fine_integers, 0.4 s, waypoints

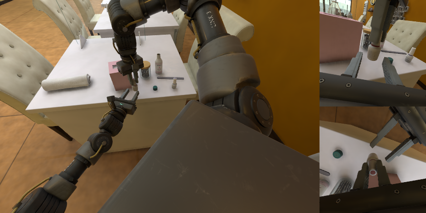R 506 -377 108, 0 0 -100, 22 97 0, 18. L 496 -345 63, 35 -94 0, -94 -35 0, 46. Camera 97 -61 526, 38 -50 -78, -79 -61 0
50581,-37724,10849,3524,31209,4,1836,49584,-34490,6282,14677,-10228,14627,4584

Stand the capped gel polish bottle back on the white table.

47344,-43502,14165,-1309,31403,27,29,48596,-31926,6323,14641,-10221,14630,4584
